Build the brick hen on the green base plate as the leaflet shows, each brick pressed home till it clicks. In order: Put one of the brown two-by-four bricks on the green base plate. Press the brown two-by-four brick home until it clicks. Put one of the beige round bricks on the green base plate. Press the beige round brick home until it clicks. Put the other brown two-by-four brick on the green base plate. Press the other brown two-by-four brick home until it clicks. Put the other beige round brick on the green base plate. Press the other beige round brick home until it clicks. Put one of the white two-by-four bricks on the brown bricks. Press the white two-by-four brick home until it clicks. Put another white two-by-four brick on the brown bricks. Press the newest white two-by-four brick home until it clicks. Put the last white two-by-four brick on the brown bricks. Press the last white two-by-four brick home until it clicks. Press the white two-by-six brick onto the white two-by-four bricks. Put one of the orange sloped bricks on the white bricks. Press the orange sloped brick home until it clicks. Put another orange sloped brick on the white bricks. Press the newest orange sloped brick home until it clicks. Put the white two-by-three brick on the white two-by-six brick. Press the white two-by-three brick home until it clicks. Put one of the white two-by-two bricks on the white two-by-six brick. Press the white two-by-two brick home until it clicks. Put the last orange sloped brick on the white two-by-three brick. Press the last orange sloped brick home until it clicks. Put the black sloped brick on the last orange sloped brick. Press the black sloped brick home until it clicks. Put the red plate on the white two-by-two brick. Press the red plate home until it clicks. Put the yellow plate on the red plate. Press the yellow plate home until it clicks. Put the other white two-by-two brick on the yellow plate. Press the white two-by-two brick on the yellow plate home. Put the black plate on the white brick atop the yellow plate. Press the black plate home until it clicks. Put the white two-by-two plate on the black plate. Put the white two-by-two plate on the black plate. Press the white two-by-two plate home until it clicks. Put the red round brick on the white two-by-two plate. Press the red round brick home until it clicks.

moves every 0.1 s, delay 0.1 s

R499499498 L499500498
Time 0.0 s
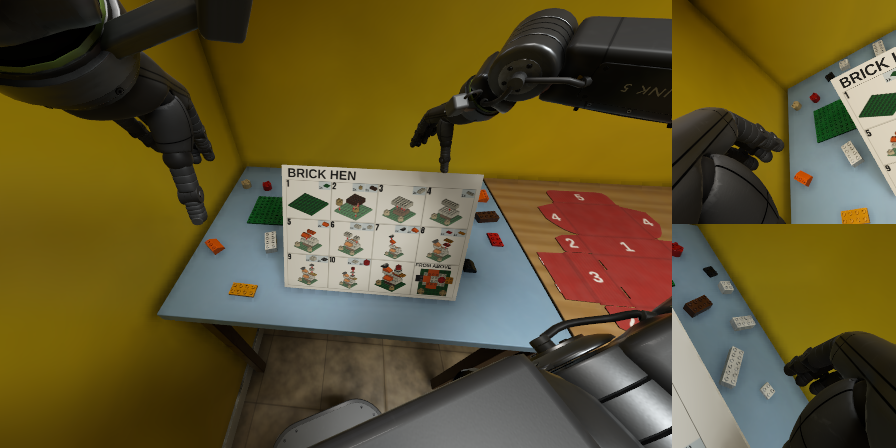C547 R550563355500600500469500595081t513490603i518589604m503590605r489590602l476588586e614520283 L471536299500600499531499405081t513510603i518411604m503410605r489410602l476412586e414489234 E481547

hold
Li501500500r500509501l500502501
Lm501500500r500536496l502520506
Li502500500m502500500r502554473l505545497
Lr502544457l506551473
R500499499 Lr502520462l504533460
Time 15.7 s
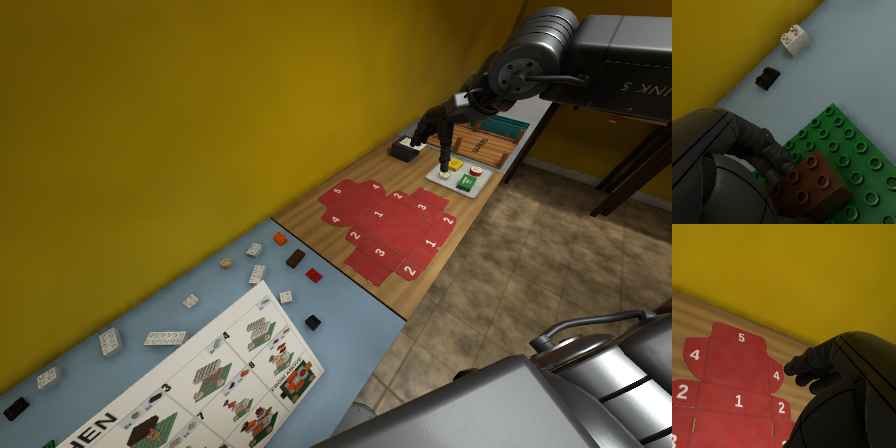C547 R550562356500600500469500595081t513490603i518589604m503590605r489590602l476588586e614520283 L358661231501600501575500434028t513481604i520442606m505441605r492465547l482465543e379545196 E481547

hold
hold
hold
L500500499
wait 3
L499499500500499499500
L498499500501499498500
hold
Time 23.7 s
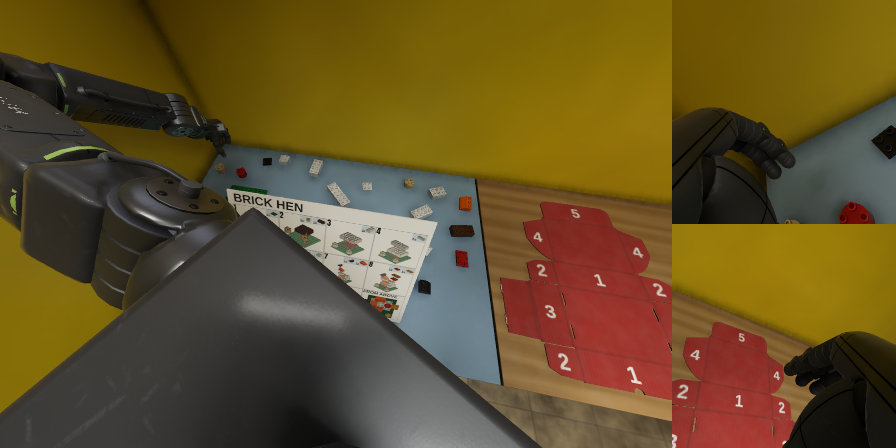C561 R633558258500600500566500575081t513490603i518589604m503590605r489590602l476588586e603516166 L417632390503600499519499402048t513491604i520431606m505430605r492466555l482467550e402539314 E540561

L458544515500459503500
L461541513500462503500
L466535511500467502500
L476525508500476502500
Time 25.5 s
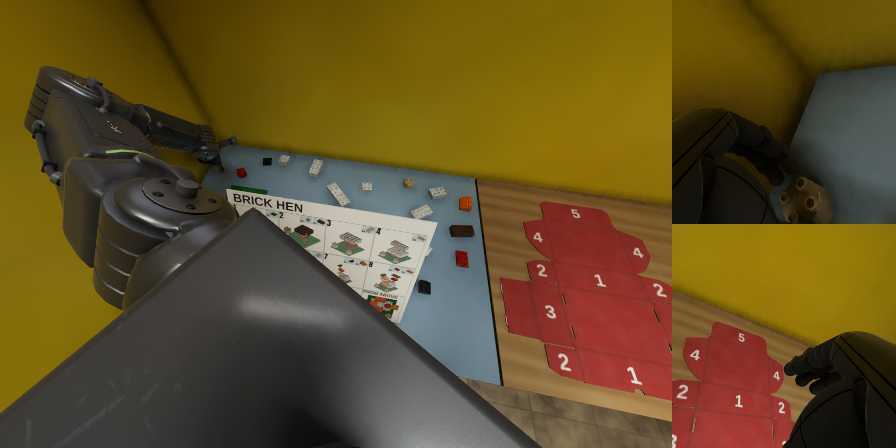C561 R633558258500600500566500575081t513490603i518589604m503590605r489590602l476588586e603516166 L401659396500600500567500425032t513483604i520440606m505439605r492466555l482467550e413559328 E540561

Li500506500m500505500
Lt500501500i500499500m500505500
Lt500499500i499502499m500501500
Lt500493499i499504499m500501499l500500499
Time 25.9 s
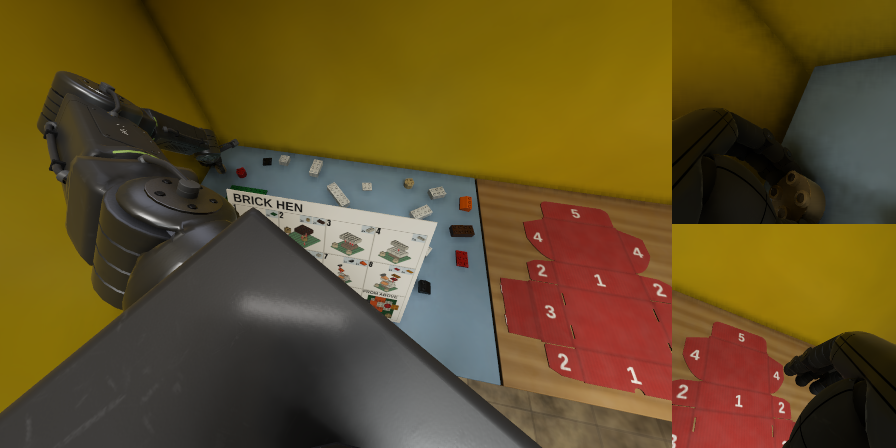C561 R633558258500600500566500575081t513490603i518589604m503590605r489590602l476588586e603516166 L401660396500600500567500425029t513484605i520442606m505443605r492466555l482467550e414560329 E540561

Lt501488498i499506499m500502499r500500497l500500498
Lt501490498i500505499l501500498
Lm500503499l501500498
L500497499i499506499r500500498l501500498
L500485499m500504499r500500498l500500498
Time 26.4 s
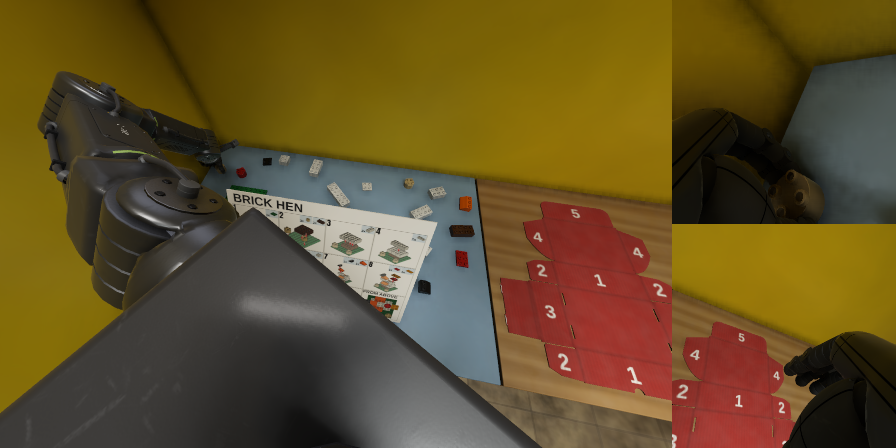C561 R633558258500600500566500575081t513490603i518589604m503590605r489590602l476588586e603516166 L401660396500600500567500425026t513482604i520443605m505443605r492466552l483467548e414560329 E540561

L501473495500498500500t501491499r500500498l500500498
L506471475500490500500t501490498r500500498l500500498
L512478451500480499500r499500498
L517485432500473499500t501488497i499507498r499500498l500499498
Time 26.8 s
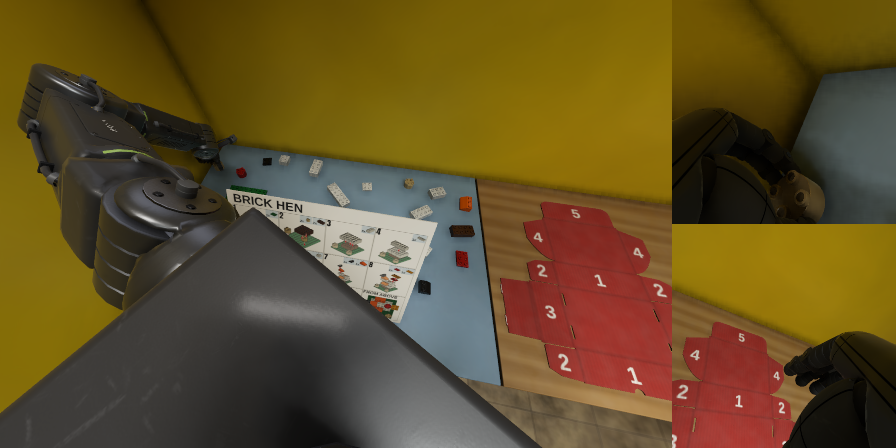C561 R633558258500600500566500575081t513490603i518589604m503590605r489590602l476588586e603516166 L402654393500600500570500429026t513482604i520443606m505443605r492466550l482467545e409553324 E540561

L519490423500469499500m500505498r500499498
L520491421500468500500
L520492421500468500500r500499499l500499499e489487484
L518493428500470500500t501488498r500499499
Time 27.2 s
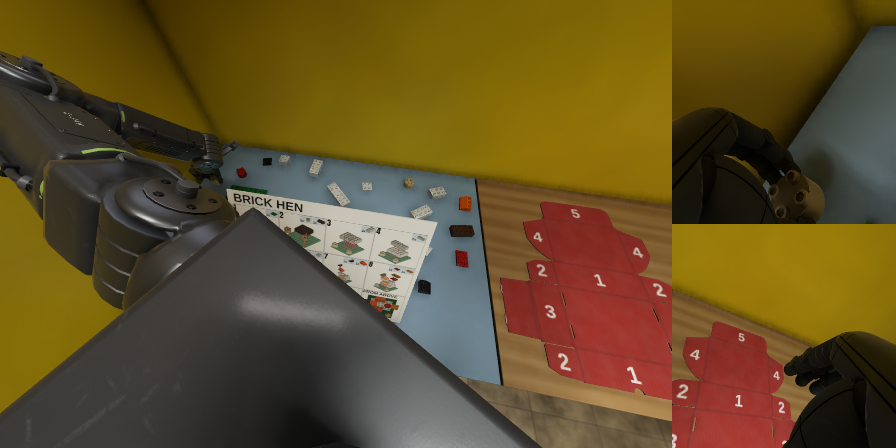C561 R633558258500600500566500575081t513490603i518589604m503590605r489590602l476588586e603516166 L407651373501600501587500451026t513482604i520443605m506444605r492466548l482466544e406547320 E540561

L515496438499475500500
L510506458499483500500
L505517476
L502523490
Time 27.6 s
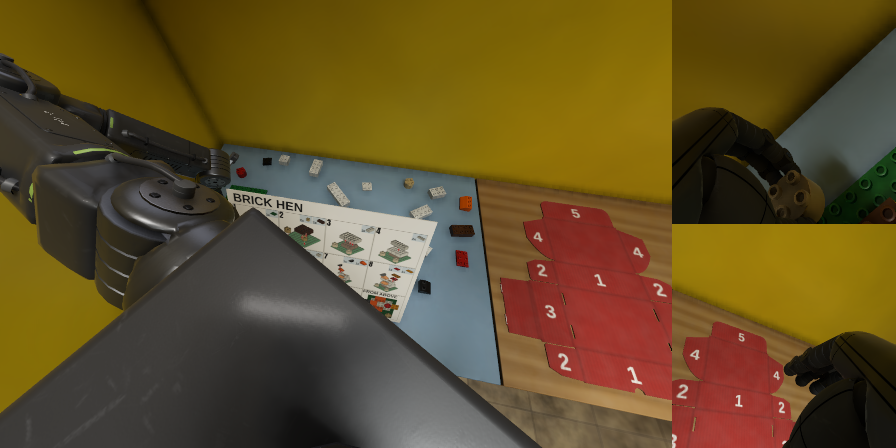C561 R633558258500600500566500575081t513490603i518589604m503590605r489590602l476588586e603516167 L412649354500600501597500477026t513482604i520443605m506444605r492465547l482465543e403545317 E540561

L500521496
L500514498
hold
hold
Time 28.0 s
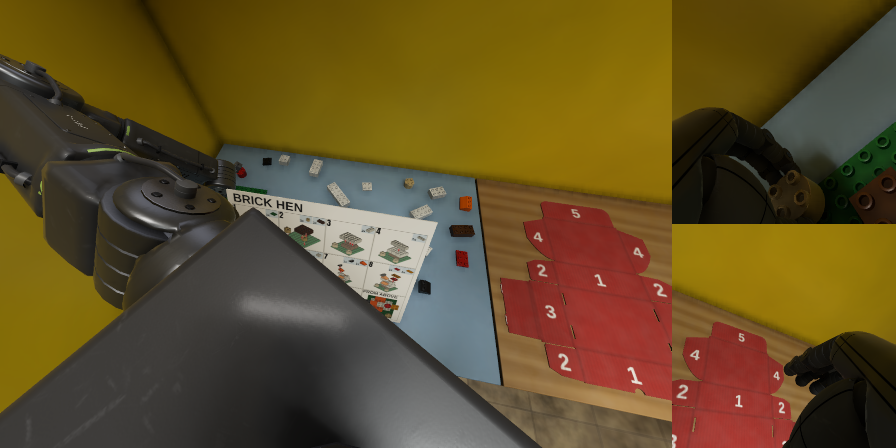C561 R633558258500600500566500575081t513490603i518589604m503590605r489590602l476588586e603516166 L412656351500600501598500481026t513482604i520443605m506444605r492465547l482465543e406549320 E540561

hold
L500500499
hold
hold
L501499498501500499500
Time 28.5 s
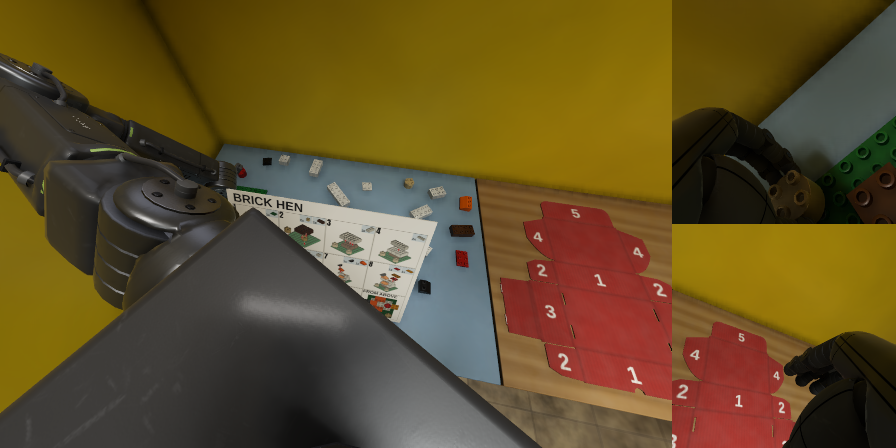C561 R633558258500600500566500575081t513490603i518589604m503590605r489590602l476588586e603516166 L413657351500600501598500481026t513482604i520443605m506444605r492465547l482465543e406549321 E540561

L502499497502500498500
hold
L501500497
L500503498
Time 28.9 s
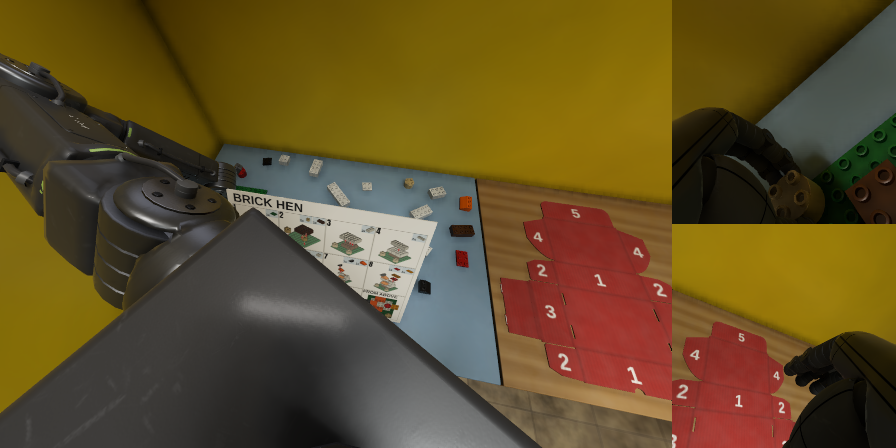C561 R633558258500600500566500575081t513490603i518589604m503590605r489590602l476588586e603516166 L413656351502600502598499481026t513482604i520443605m506444605r492465547l482465543e406549321 E540561

L499505499
L499505499
hold
L500501499t502487497m499504499r499499500
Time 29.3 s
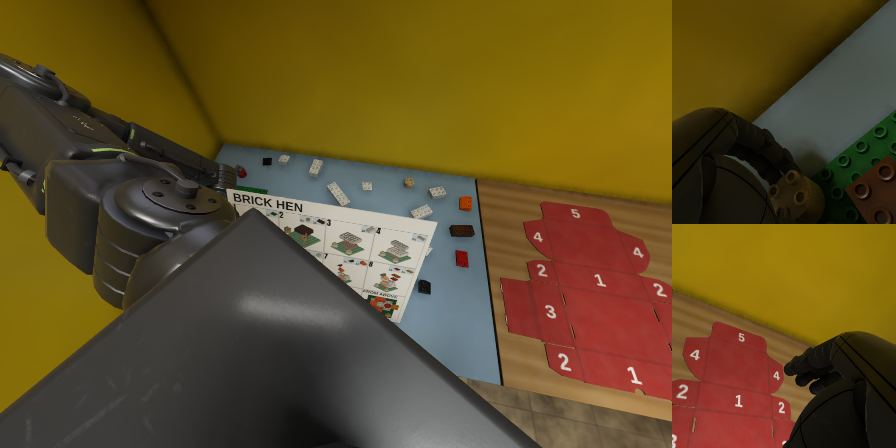C561 R633558258500600500566500575081t513490603i518589604m503590605r489590602l476588586e603516166 L413658350502600502598499481026t513482604i520443605m506444605r492465547l482465543e406550321 E540561

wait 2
L500500499t501494499i500504499m500502499
L500499499t500501500i500501500m501500500r501501500
Li500499500m501499500
L500496499t500502500i500498500m500498500
L500485499t500502500i500498500m500498500
L497473500t500503500i500497500m500497500
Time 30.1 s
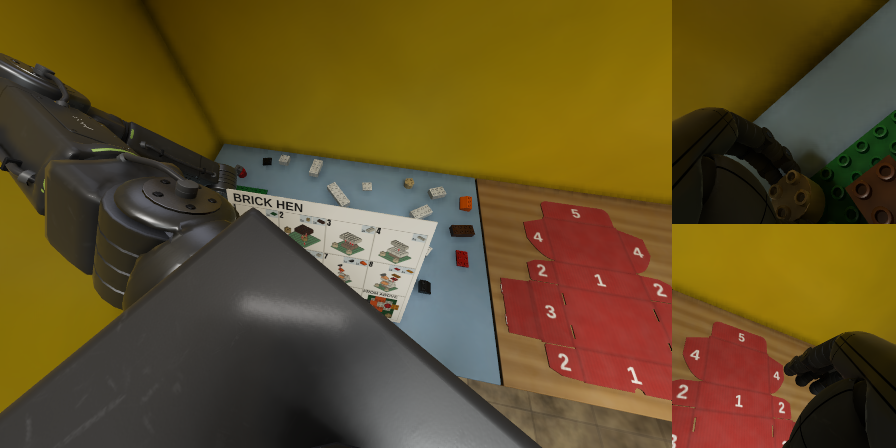C561 R633558258500600500566500575081t513490603i518589604m503590605r489590602l476588586e603516166 L413657350502600502598498481030t513484604i520441606m505442605r492465547l482465543e406549321 E540561

L487475502499500501500t500505500i500493500m500493500r499500502l500501503
L477486504498501502500t500503500m500493500r499501503
L477500504t500502500r500501506l501502503
L485509502l501501504
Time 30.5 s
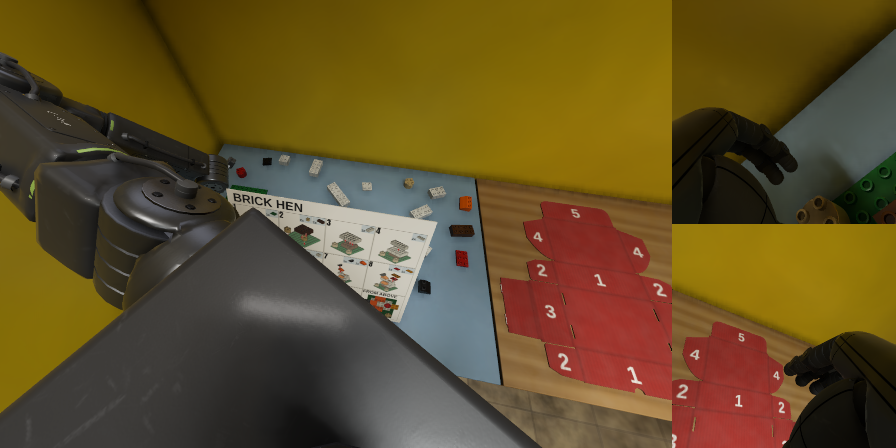C561 R633558258500600500566500575081t513490603i518589604m503590605r489590602l476588586e603516167 L408651352501600501598500480041t513488604i520434606m505434605r492466551l482466546e403545317 E540561

L493515500499500500500
L498518499r500500502l500500503
L500516500r500500502
L500513499
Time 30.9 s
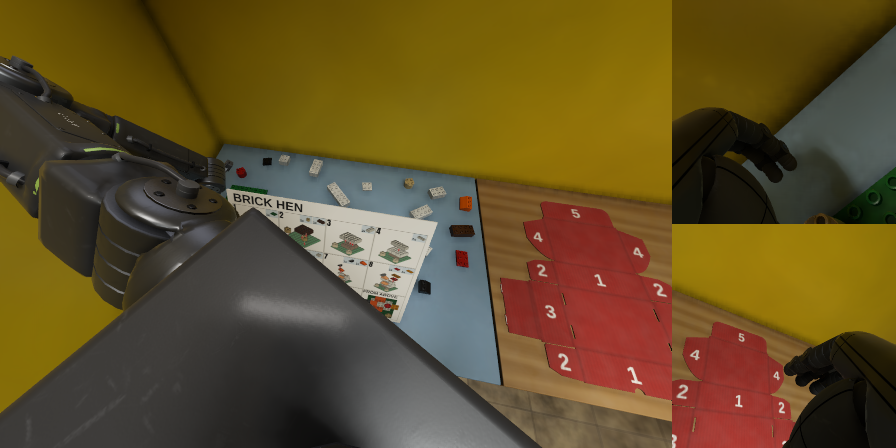C561 R633558258500600500566500575081t513490603i518589604m503590605r489590602l476588586e603516167 L406655352501600500598499480042t512488604i520434606m505434605r492466554l482467550e404547319 E540561

hold
L499508500t500500501
L499490500
L500471500t499501501
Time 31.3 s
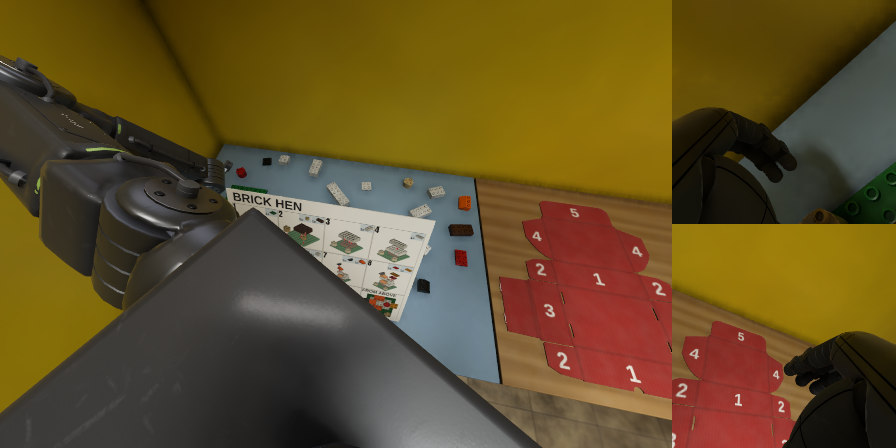C561 R633559258500600500566500575081t513490603i518589604m503590605r489590602l476588586e603516167 L406655352502600500598498480041t513487604i520434606m505434605r492466555l482467550e404546320 E540561

L508467498e491484484
L515473495e494490489
L516486494e497498495
hold
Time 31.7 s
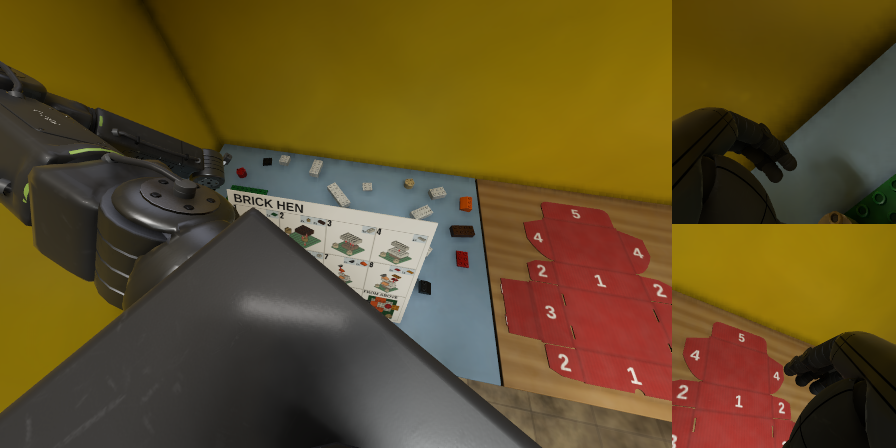C561 R633558258500600500566500575081t513490603i518589604m503590605r489590602l476588586e603516167 L410647351501600500598499480042t513488605i520434606m505434605r492466555l482467550e402543315 E540561

hold
L501499500
hold
hold
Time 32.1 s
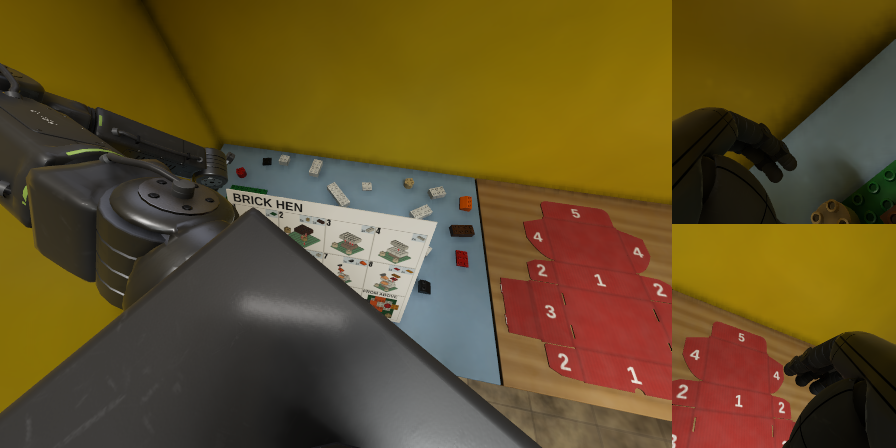C561 R633558258500600500566500575081t513490603i518589604m503590605r489590602l476588586e603516166 L411646351500600500598499480042t512488605i520434606m505434605r492466555l482467550e402543314 E540561

L523494510500513500500t500503500i500497500m500497501
L547490520500526500500t500508500i500492500m500491501
L568487529500536500500t500513500i500487500m500486500
L576486530501540500500t500516499i499486500m500484499
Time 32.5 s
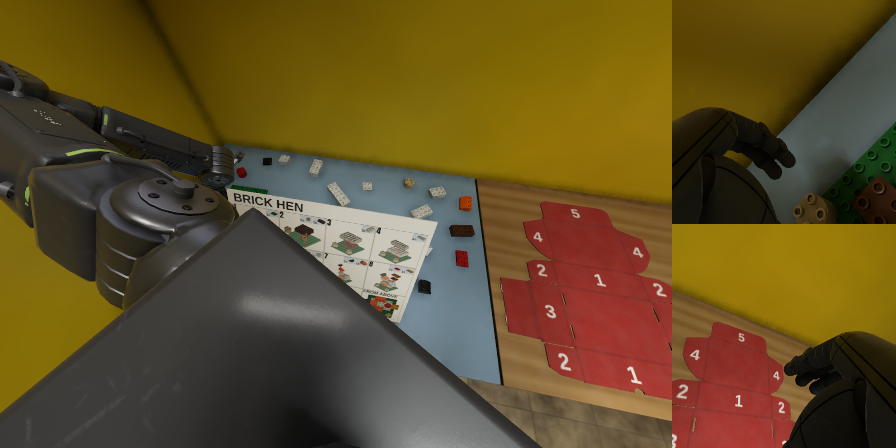C561 R633558258500600500566500575081t513490603i518589604m503590605r489590602l476588586e603516166 L422644356500600499592499460057t512495605i520426606m505426606r492466555l482467550e403544317 E540561

L580487526501541500500i499490500
L583489520501541500500i500494500m500494500
L585492511501539500500t500503500
L586494503501538499500
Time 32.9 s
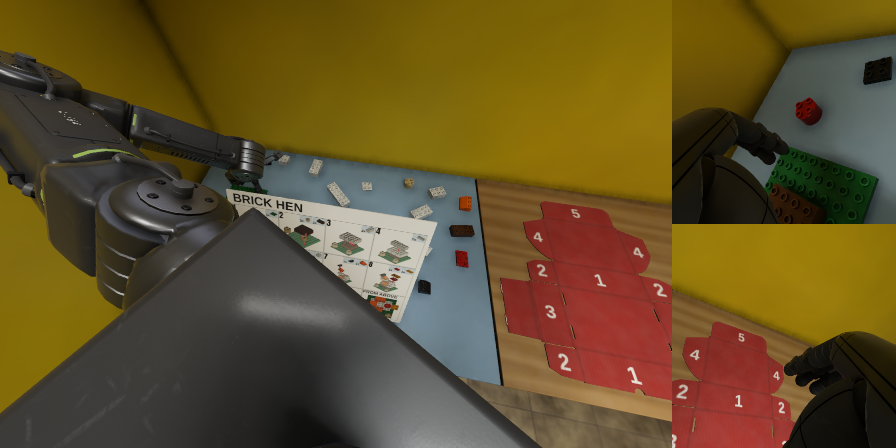C561 R633558258500600500566500575081t513490603i518589604m503590605r489590602l476588586e603516166 L444641362500600499570500429079t512506604i520415606m505414605r492466555l482467550e406548322 E540561

L586496497501536499500
L586498493500535499500
L586499491500535499500
L586499491500534499500e539528527
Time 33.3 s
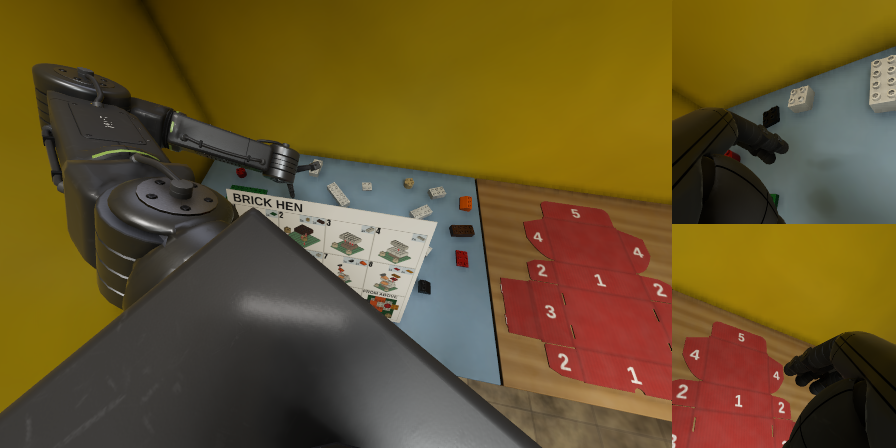C561 R633558258500600500566500575081t513490603i518589604m503590605r489590602l476588586e603516166 L475640361500600499533500406081t512507604i520415606m505414605r492466555l482467550e416559331 E540561

L586499490501534499500
L586499490501534499500
L586499490500534500500
L587498491500534500500
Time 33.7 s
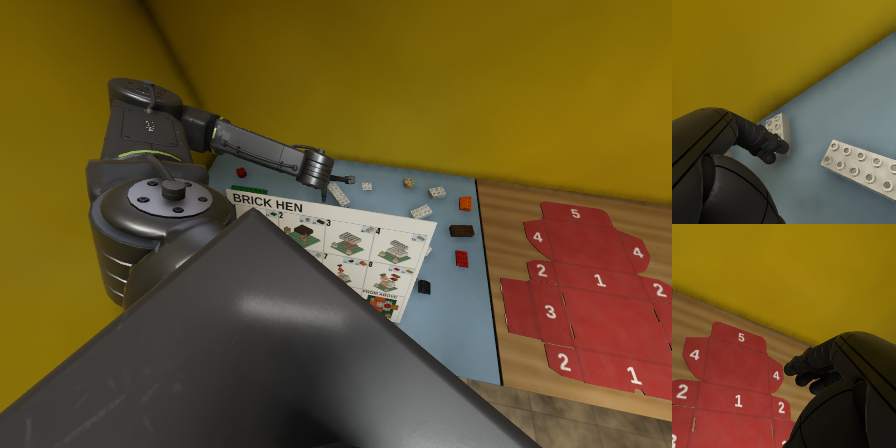C561 R633558258500600500566500575081t513490603i518589604m503590605r489590602l476588586e603516166 L502640358500600500496500400080t512507604i520415606m505414605r492466555l482467550e430568339 E540561

L586499491500534500500
L586499491500534499500e556515516
L586499491500534499500e557511514
L586498491500534499500e559507512
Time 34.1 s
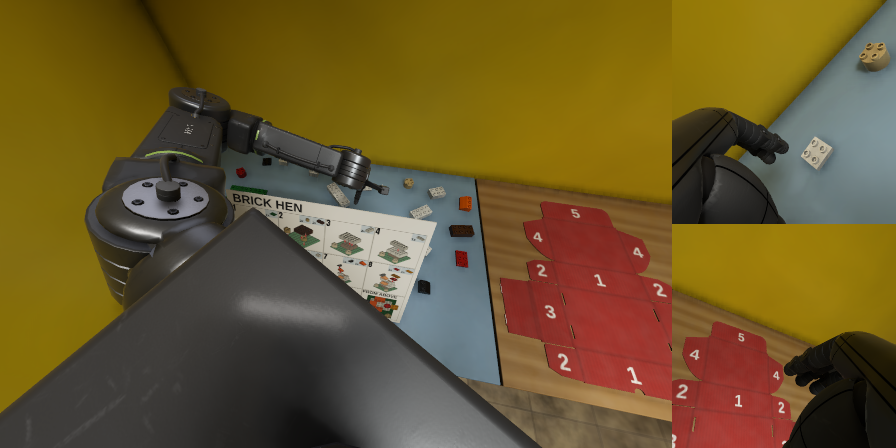C561 R633558258500600500566500575081t513490603i518589604m503590605r489590602l476588586e603516166 L525640356499600500465499406080t512507604i520415606m505414605r492466555l482467550e443573343 E540561

L586499490500534499500e561507508
L586499490500535499500e563504505
L585501487500535499500e564502501
L584503483500536499500e566500497
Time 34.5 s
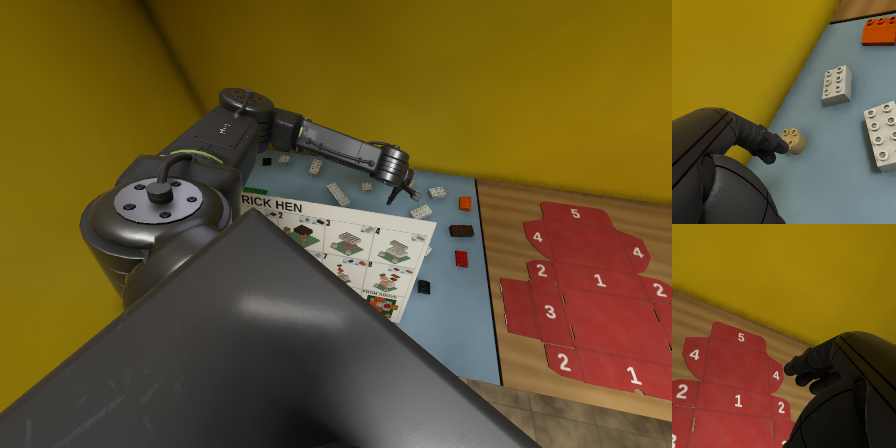C561 R633558258500600500566500575081t513490603i518589604m503590605r489590602l476588586e603516166 L553640353499600499433499426080t512507604i520415606m505414605r492466555l482467550e462575346 E540561

L581506476500538498500e567500492
L578509469500539498500e567500487
L574513462500541498500e568501481
L570515458500540498500
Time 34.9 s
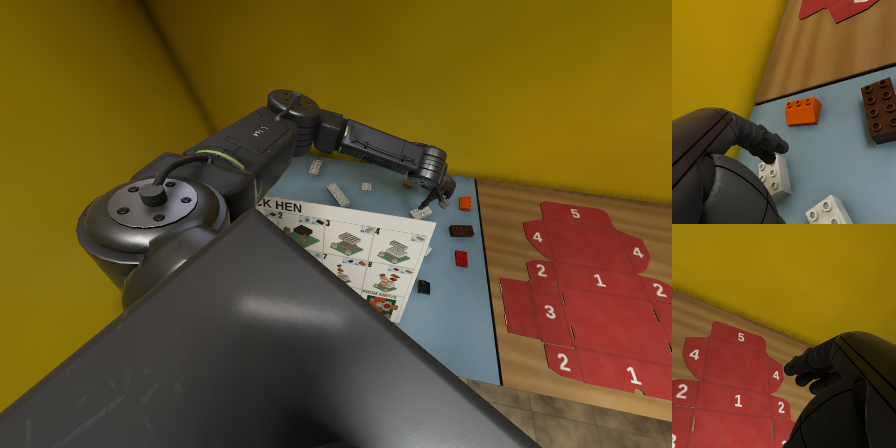C561 R632559258500600500566500575081t513490603i518589604m503590605r489590602l476588586e602516166 L581643343499600499406499465080t512507604i520415606m505414605r492466555l482467550e488575343 E540561

L561515460501536498500
L550513465501530498500
L533508477500520498500
hold
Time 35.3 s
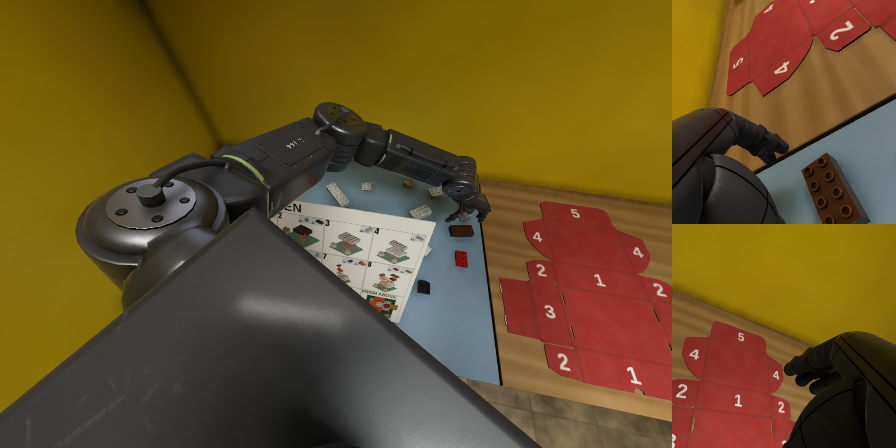C561 R632559258500600500566500575081t513490603i518589604m503590605r489590602l476588586e602516166 L598648331499600500400499499080t512507604i520415606m505414605r492466555l482467550e505577334 E540561

L505501495
L500500499500501499500
hold
hold
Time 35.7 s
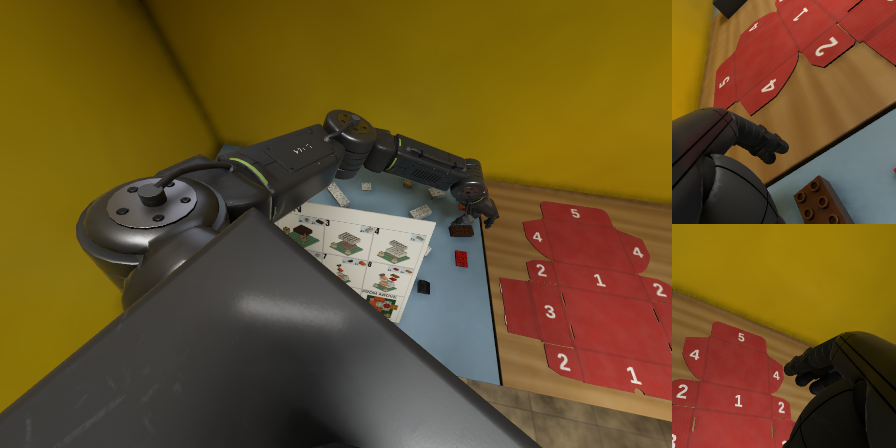C561 R632558258500600500566500575081t513490603i518589604m503590605r489590602l476588586e602516166 L600648330500600500400500503080t512507604i520415606m505414605r492466555l482467550e507578333 E540561

L497511502t500497500m500502500
L496521504t500494500i500503500m500505500
L496528504
L497528503t500495500m500505500
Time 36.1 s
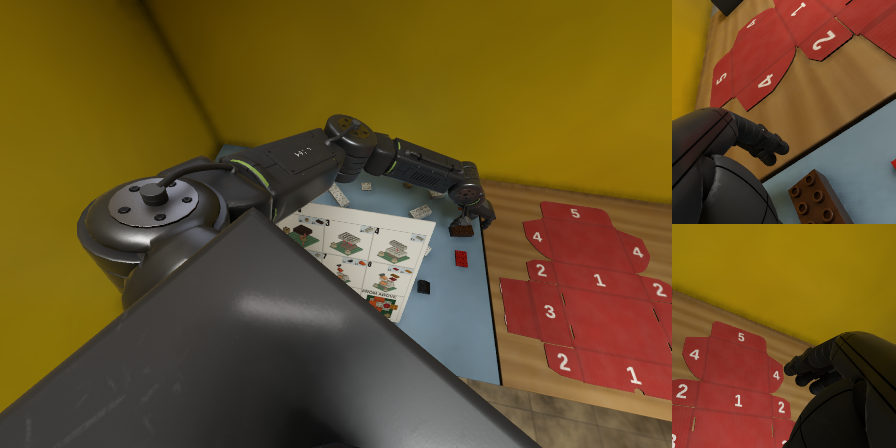C561 R632559258500600500566500575081t513490603i518589604m503590605r489590602l476588586e602516166 L600652331500600500400500503073t513503605i520417606m505417605r492466555l482467550e507579332 E540561

L498523501t500495500i500503499m500505500
L498517500t500494500m500505500
Lt500495500i500504500m500505500
Lt500495500i500505500m500505500
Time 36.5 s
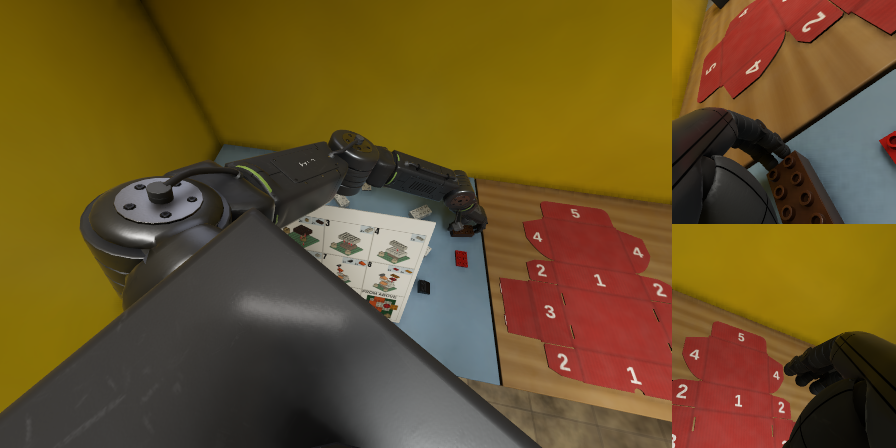C561 R632559258500600500566500575081t513490603i518589604m503590605r489590602l476588586e602516166 L599660331500600500400500503063t512497604i520421605m505423605r492466555l482467550e508585328 E540561

Lt501500500i500506500m500500499
Lt500499500i500499500
Lt500493500i500501500m500502500
Lt500487500i500503500m500505500r500500498l500500498
Lt500486500i499506500m500507500
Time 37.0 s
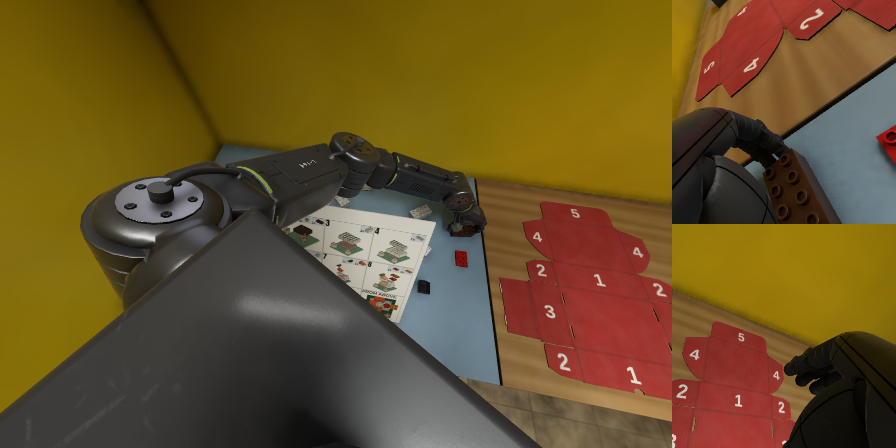C561 R632559258500600500566500575081t513490603i518589604m503590605r489590602l476588586e602516166 L599660332500600500400500503060t513495604i520423605m505423605r492466554l482467549e509585328 E540561

Lr500500497l501500498
Lt500487500i499507501m500508500l501499498
Lr500500498
Lr500500498l500500498
hold
Lt501486499i500507500r499500498l500500498
L497500500
Lr500500498l500500498
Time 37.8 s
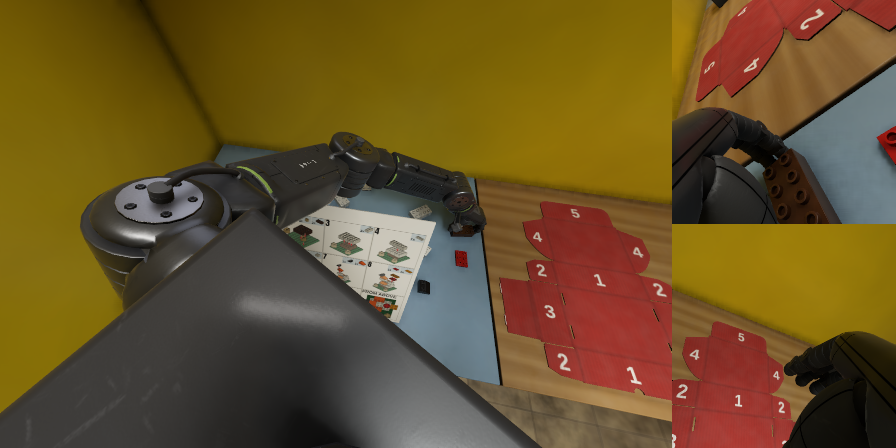C561 R632559258500600500566500575081t513490603i518589604m503590605r489590602l476588586e602516166 L599660332501600500400501503059t513495604i520424605m505424605r492466550l482466545e508585328 E540561

hold
hold
L498485500r500499499l500499499e499488508
L495470501500498500500e493479517
